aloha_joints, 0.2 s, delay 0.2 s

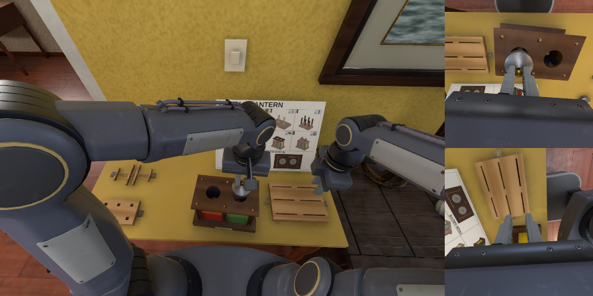R joints 29 -3 31 121 -21 63 -75, 319 -256 1029, 0 0 -100, -100 7 0, 22. L joints -57 27 -10 104 -10 66 49, 315 -41 1045, -1 0 -100, 7 100 0, 13. Torso joints 520. Base. Camera 47 3 1528, 62 3 -78, 5 -100 0
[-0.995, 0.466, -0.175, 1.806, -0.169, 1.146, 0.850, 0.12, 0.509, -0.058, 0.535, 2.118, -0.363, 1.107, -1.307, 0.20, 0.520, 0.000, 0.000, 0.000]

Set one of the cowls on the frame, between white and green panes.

[-0.992, 0.470, -0.175, 1.818, -0.170, 1.129, 0.850, 0.00, 0.509, -0.058, 0.535, 2.118, -0.363, 1.106, -1.307, 0.20, 0.520, 0.000, 0.000, 0.000]
